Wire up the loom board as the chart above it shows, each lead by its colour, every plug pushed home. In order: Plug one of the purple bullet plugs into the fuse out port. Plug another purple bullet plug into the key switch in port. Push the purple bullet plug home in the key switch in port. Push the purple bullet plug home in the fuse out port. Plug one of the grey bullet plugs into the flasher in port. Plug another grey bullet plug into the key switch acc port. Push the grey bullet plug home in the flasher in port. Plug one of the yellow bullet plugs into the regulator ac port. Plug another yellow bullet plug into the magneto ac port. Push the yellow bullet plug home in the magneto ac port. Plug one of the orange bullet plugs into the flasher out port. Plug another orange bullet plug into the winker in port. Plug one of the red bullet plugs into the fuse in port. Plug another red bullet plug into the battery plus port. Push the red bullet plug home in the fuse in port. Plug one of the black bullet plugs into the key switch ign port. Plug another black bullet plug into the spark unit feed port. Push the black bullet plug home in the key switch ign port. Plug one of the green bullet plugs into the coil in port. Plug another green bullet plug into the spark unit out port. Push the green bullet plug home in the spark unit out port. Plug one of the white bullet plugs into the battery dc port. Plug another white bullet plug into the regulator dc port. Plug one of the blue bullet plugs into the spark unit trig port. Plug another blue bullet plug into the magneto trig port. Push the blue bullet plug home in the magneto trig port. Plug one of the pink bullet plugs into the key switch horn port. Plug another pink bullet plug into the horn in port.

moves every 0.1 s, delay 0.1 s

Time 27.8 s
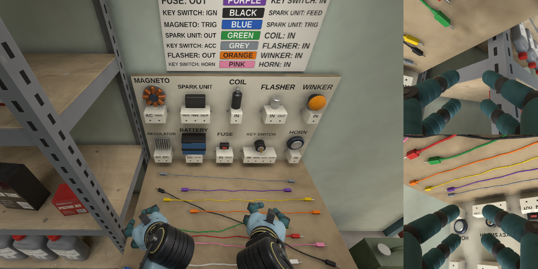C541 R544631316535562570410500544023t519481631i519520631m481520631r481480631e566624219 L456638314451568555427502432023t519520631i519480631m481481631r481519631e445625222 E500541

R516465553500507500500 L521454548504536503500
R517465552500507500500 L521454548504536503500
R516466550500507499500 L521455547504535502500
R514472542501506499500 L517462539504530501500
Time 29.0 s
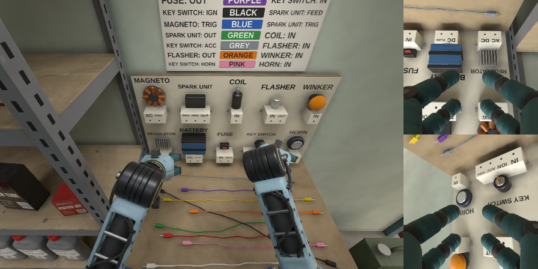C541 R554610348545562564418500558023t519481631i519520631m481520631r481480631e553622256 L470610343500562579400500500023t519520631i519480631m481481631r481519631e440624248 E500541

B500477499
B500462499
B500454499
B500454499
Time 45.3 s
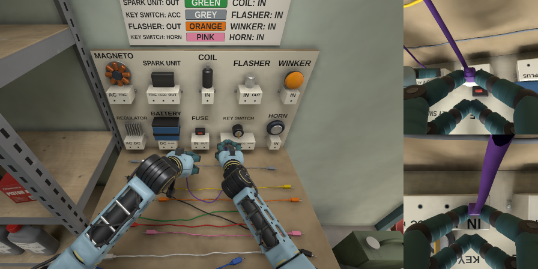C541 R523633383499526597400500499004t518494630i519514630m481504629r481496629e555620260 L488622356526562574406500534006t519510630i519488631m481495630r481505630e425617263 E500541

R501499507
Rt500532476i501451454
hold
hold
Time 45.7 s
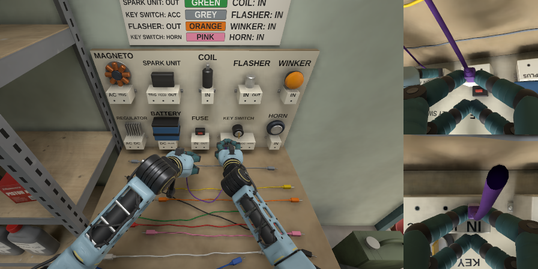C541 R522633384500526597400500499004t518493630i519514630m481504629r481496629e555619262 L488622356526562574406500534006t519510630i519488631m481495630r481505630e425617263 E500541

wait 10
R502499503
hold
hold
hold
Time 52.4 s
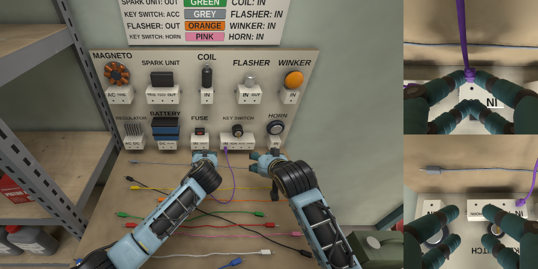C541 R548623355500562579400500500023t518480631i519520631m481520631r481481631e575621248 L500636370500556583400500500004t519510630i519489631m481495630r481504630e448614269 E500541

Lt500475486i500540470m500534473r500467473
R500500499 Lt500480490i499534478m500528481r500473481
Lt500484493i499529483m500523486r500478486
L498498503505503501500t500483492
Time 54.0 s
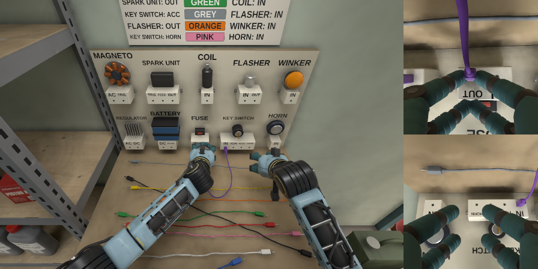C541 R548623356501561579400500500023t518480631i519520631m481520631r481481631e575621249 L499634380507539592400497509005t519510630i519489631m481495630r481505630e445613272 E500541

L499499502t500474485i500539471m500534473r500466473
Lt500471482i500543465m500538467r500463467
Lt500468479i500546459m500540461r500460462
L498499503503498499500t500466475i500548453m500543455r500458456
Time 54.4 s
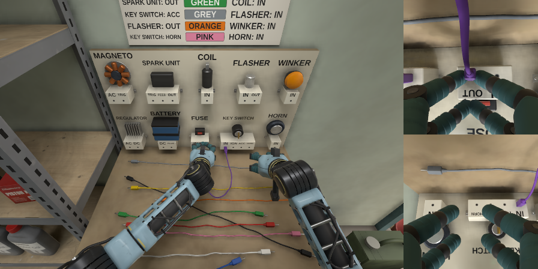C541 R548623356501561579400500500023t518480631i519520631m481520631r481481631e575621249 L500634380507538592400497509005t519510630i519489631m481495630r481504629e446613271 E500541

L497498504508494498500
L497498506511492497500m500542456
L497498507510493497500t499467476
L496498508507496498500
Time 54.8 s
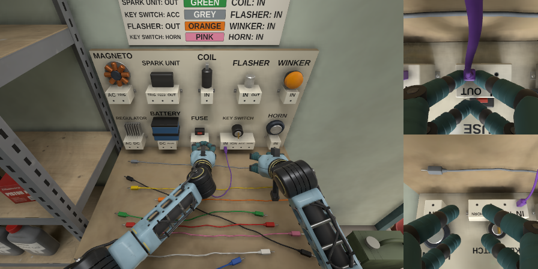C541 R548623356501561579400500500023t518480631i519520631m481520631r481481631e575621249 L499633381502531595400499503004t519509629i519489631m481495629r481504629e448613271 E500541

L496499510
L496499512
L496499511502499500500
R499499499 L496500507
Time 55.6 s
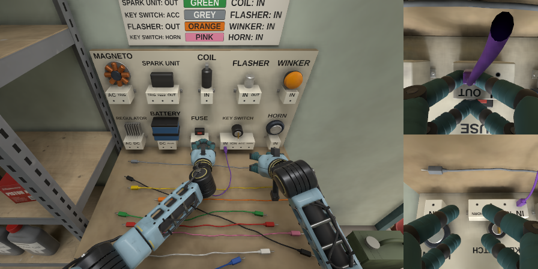C541 R548623356500561579400500500023t518480631i519520631m481520631r481481631e575621249 L499633384501526596400500501004t518509629i519489631m481495629r481504629e450612273 E500541

hold
hold
L497499503t500480489i500533478m500529479r500472479
L498499502t500498500i500504499m500503499r500497499
L499499501t500502500i500498500m500498500r500502500
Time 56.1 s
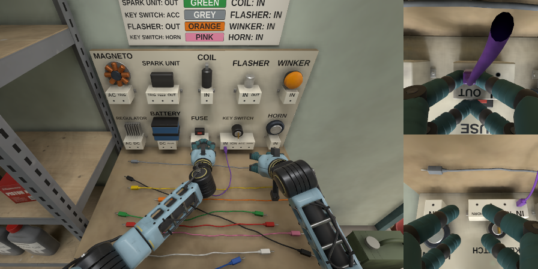C541 R548623356500561579400500500023t518480631i519520631m481520631r481481631e575621249 L499633384501526596400500501004t518509629i519488631m481495630r481504629e450612273 E500541

L500498500t500504500i500496500m500496500r500504500
L500498499i500496500m500497500
L500499498
L500500494t500501500m500498500
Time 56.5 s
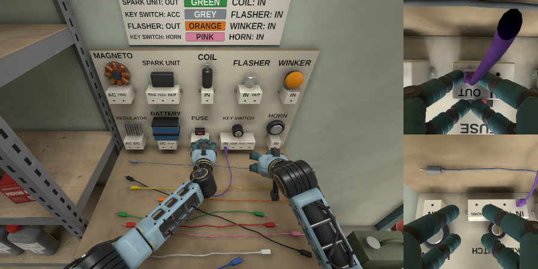C541 R548623356501562579400500500023t518480631i519520631m481520631r481481631e575621249 L499633384500526596400500500011t518513630i519486630m481492630r481508630e450612272 E500541

L500501489t500499500i500497501r500501500
L499501478t500500501i500499500m500495500r500505500
L499501470t500501500
L499500475t500501500i500501500r500505501
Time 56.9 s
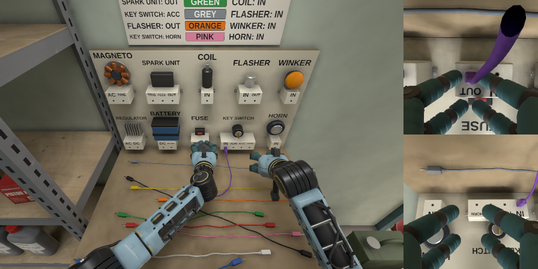C541 R548623355501562579400500500023t518480631i519520631m481520631r481481631e575621248 L499634380500526597400500500014t518514630i519483631m481489630r481510630e449614269 E500541

Lt500501500m500497500
Lt500501501m500498501r500503501
L499500499t500502501m500498501
hold
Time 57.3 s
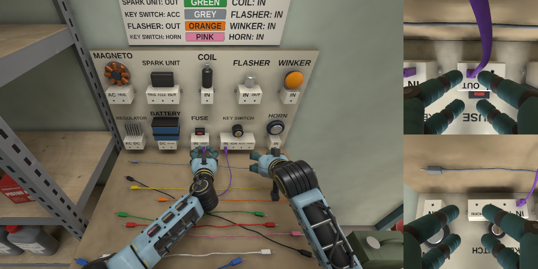C541 R548623355501562579400500500023t518480631i519520631m481520631r481481631e575621248 L500634374500526597400500500015t518515630i519484631m481485630r481515631e447617265 E500541

Lt500496500i500505500m500504500r500496500
Lm500505500
L499499500t500495500i500505500m500505500
L499499502t500499500i500501500m500501500r500499500
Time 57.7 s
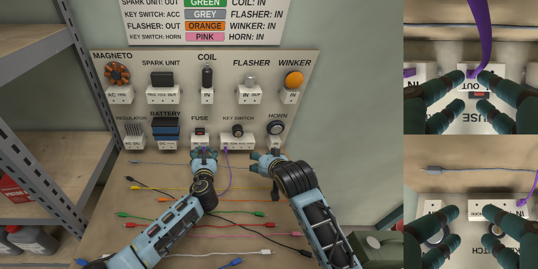C541 R548623355501562579400500500023t518480631i519520631m481520631r481481631e575621248 L499634374500526597400500500010t518513631i519487631m481487631r481513631e447617265 E500541

L499499503t500492497i500513495m500512495r500488495
L499499506t500498500i500502500m500502500r500498500
L499499508t500493497i500511495m500511495r500490496
L499499510t500487494i500520489m500518490r500483491
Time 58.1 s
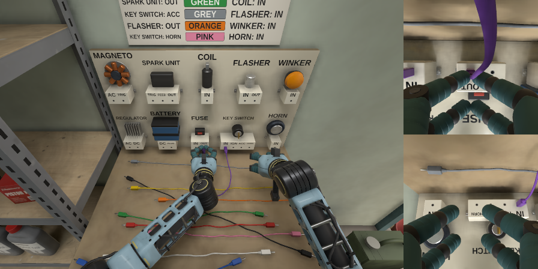C541 R548623355501562579400500500023t518480631i519520631m481520631r481481631e575621248 L499634375500526597400500500001t518509630i519492630m481493629r481507629e448616266 E500541

L499499513t500486493i500522488m500520489r500480489
L498499514t500487494i500520489m500518490r500483490
L497499515t500490496i500516492m500514493r500487493
L497500514t500494498i500510496m500508497r500493497
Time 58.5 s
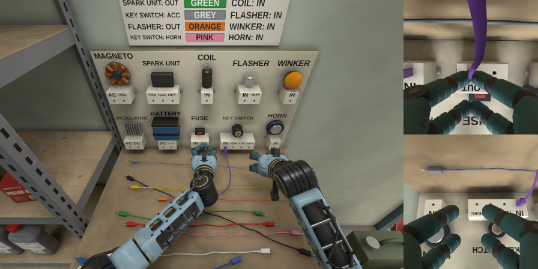C541 R548622356501561579400500500023t518480631i519520631m481520631r481481631e575621250 L500634378500527596400500500000t519508629i519492629m481495629r481506629e449615269 E500541

Lt500498500i500506499m500503499r500498499
hold
hold
L497500515
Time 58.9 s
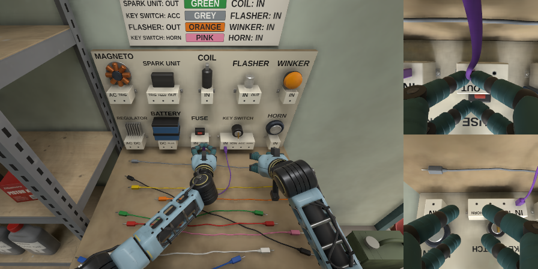C541 R548622356501561579400500500023t518480631i519520631m481520631r481481631e575621251 L500634380500527596400500500000t519507629i519491629m481494629r481507629e449615270 E500541

L497500516
L498500516
hold
hold
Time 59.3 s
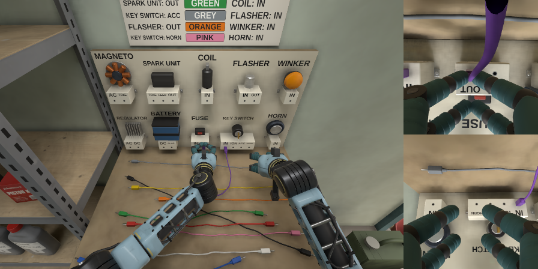C541 R548622356501561579400500500023t518480631i519520631m481520631r481481631e575621250 L499634381500527596400500500001t519508629i519491630m481494629r481507629e449614271 E500541

hold
L497500514
L497500515
hold
L497500516
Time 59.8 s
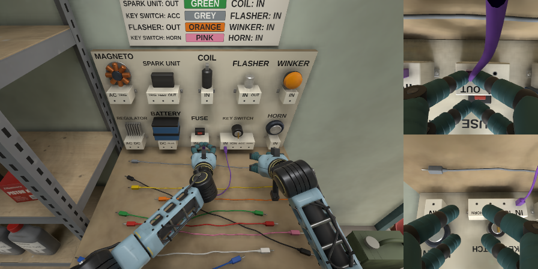C541 R548622357501561579400500500023t518480631i519520631m481520631r481481631e575621251 L499634381500528596400500500001t519508629i519491629m481494629r481507629e449614271 E500541

hold
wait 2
R500503505500503500500 L497500511t499498500i500506499m500502499r500498499
R500503506500506500500e488503501 L498500507501500500500t499503501i500499500m500496500r500503500
R501504508500511500500 L499500504t500509502i500492502m500489502r500510502
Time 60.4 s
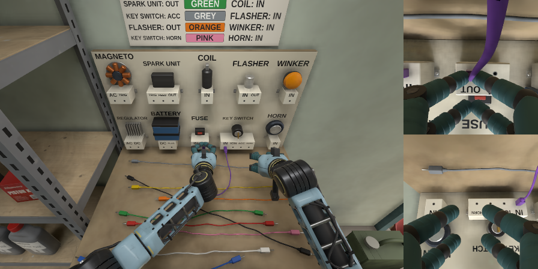C541 R549622357501561579400500501023t518480631i519520631m481520631r481481631e575622251 L499634381500528596400500500001t519508629i519491629m481494629r481507629e449614272 E500541

R501504507499514500500 L499499501t500511502i500490502m500487502r500512502
R501503507500516500500 L500499499501500500500t500510502i500489502
R501502504500516500500 L500497492499500500500t500505501i500494501
R502500502501516500500 L500488480494500500500t500501500i500498500r500502500
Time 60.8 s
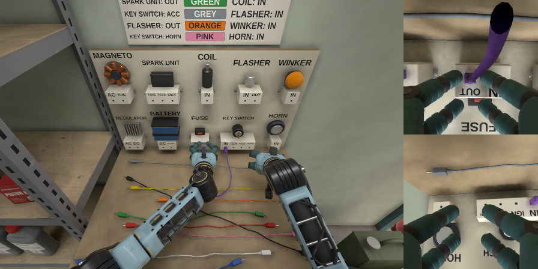C541 R549624357513562578401500516023t518480631i519520631m481520631r481480631e569622250 L499634380500528596400500500020t519519631i519482631m481483631r481517631e449614268 E500541

R502501503500516500500 L497479470488500500500
R501502505500516500500 L489475461479500500500
R501502506500517499500 L477477458474500501500
R501502505500517499500 L456490473478501501500
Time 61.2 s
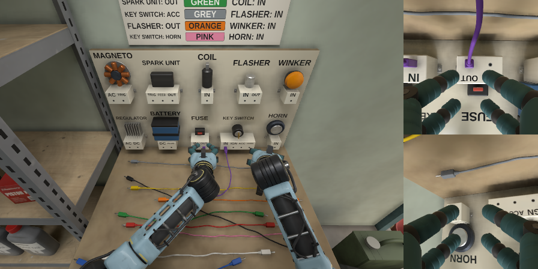C541 R551624359527562574406500535023t518480631i519520631m481520631r481480631e562622254 L498629371500540592400500500023t519520631i519480631m481481631r481519631e447617265 E500541

R501501505500516500500 L438504493486501501500
R502501505500516500500 L425514510493500500500
R502502505500516500500 L420517516496499500500
R502501504500513500500 L419518517497499500500
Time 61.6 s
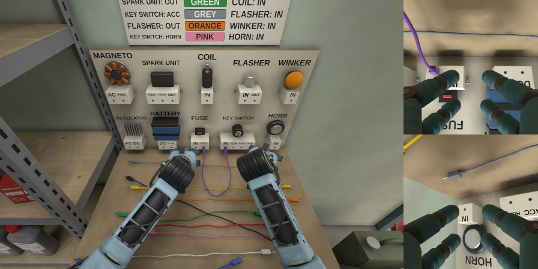C541 R552625361542562567415500553023t518480631i519520631m481520631r481480631e556620259 L480629366501558581400500501023t519520631i519480631m481481631r481519631e436619262 E500541

R501501502500510500500 L422517516497499500500
L435514513
L452510509
L473505505
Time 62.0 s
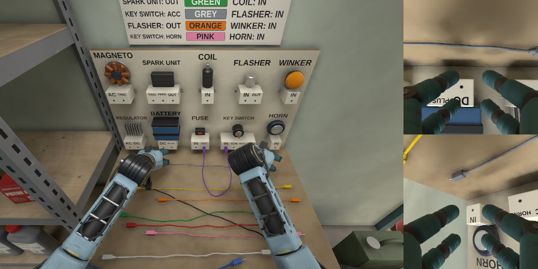C541 R553626362551562560423500564023t518480631i519520631m481520631r481480631e552618262 L453635372500561579400500500023t519520631i519480631m481481631r481519631e421617260 E500541

L489502502499500501500
hold
L500499499
hold
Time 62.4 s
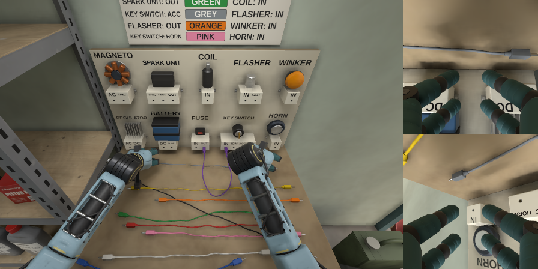C541 R553626362551562560423500564023t518480631i519520631m481520631r481480631e552618263 L446636373500562579400500500023t519520631i519480631m481481631r481519631e417615260 E500541

hold
hold
R501500499
R502500499
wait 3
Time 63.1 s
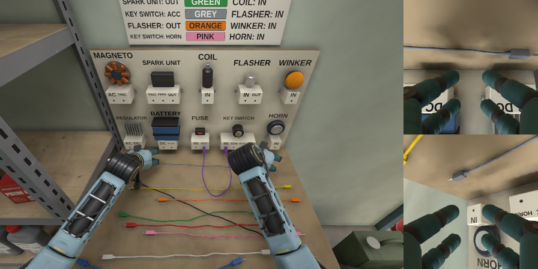C541 R553626362551562560423500564023t518480631i519520631m481520631r481480631e552618262 L446636373500562579400500500023t519520631i519480631m481481631r481519631e417615260 E500541

L501501504t500495500i500505500m500506500r500495500
L501503509
L501505512t500495500i500505500m500506500r500495500
L500505513t500495500i500505500m500506500r500495500
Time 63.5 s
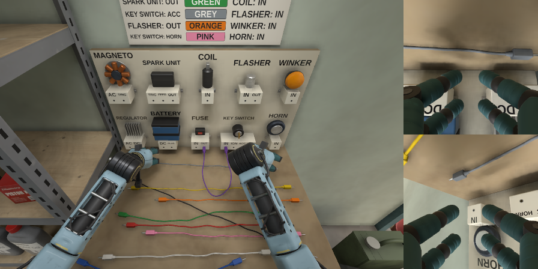C541 R553626362551562560423500564023t518480631i519520631m481520631r481480631e552618263 L446637375500562579400500500015t519515631i519484631m481485631r481516631e418615261 E500541

L500506513t500495500i500505500r500495500
L501505513i500505500
L501506512t500493497i500511496m500512495r500488496
L501505512t500499500i500501500m500502500r500499500
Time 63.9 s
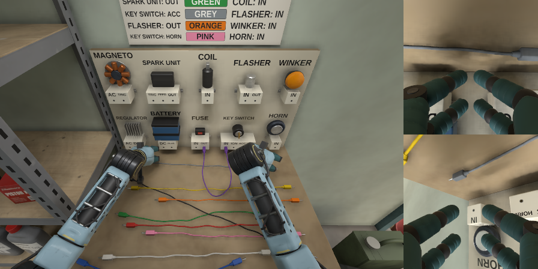C541 R553626362551562560423500564023t518480631i519520631m481520631r481480631e552618262 L446640380500562579400500500004t519510631i519489631m481490631r481511631e420614265 E500541

L500508508i500500501m500499500
L500510504r500502501
L500511500i500499501
L500510498
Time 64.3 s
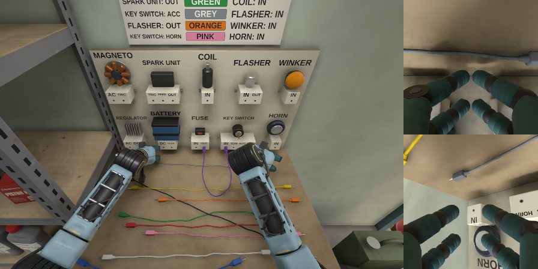C541 R553626362551562560423500564023t518480631i519520631m481520631r481480631e552618262 L446643383500562579400500500002t519509631i519491631m481491631r481509631e422613267 E500541

hold
hold
L500500499
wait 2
R502500500500503500500 L500500491t500512500i500488499m500490500r500510500
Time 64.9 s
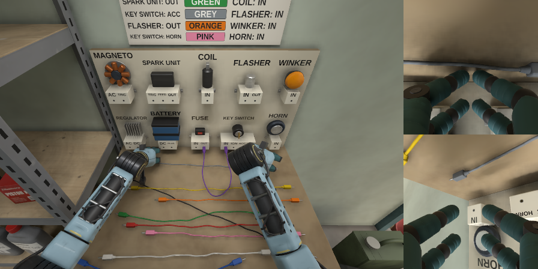C541 R553626362551562560423500564023t518480631i519520631m481520631r481480631e552618262 L446645383500562579400500500002t519509631i519491631m481491631r481509631e422613267 E500541

R504502500500506500500 L500499482t500514500i500486499
R506503500500509500500 L500499476t500513500i500486499
R507504500500511500500 L500499476t500508500i500493500
R508504500500512500500 L499499483t500502500i500500501
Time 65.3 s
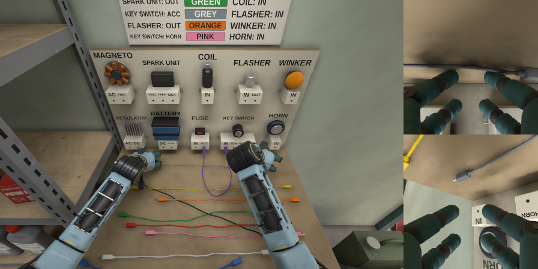C541 R555627363555562556428500570023t518480631i519520631m481520631r481480631e551618264 L446645377500562579400500500029t519523631i519478630m481482631r481518631e420615263 E500541

R509504501500513500500 Lt500497500i500503501
R509505501500513500500 L499498497t500495500
R509506502500513500500 L500495498i500502500
R508507503500513501500 L500487496
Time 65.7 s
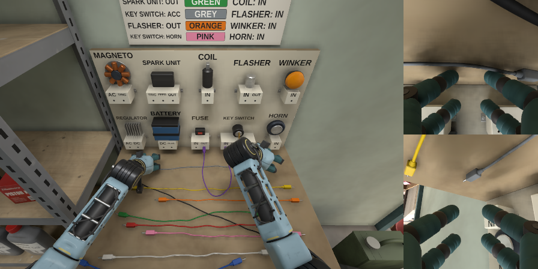C541 R558629363563562547440501580023t518480631i519520631m481520631r481480631e549615267 L446645375500562579400500500025t519521631i519480631m481481631r481519631e418616260 E500541

R508507504499513502500 L500481493500499500500
R507509506499512503500 L496482492500492500500
R507511509498511504500 L491489492500484500500
R505514512497510506500 L485493492500474500500
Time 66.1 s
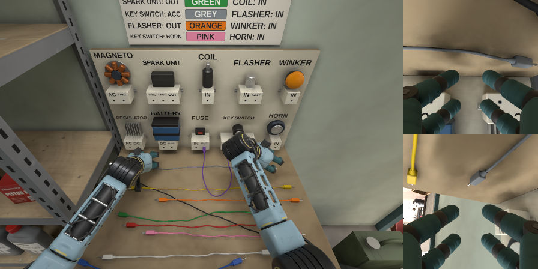C541 R561632365568563536453500588023t518480631i519520631m481520631r481480631e547611273 L445639372496562578400500495023t519520631i519480631m481481631r481519631e418616259 E500541

R505515515497509508500 L481495491500467500500
R503514513497507508500 L479495490500462500500e537505508
R501510510498505506500 L479496491500460500500
R500505505 L482497493499460499500
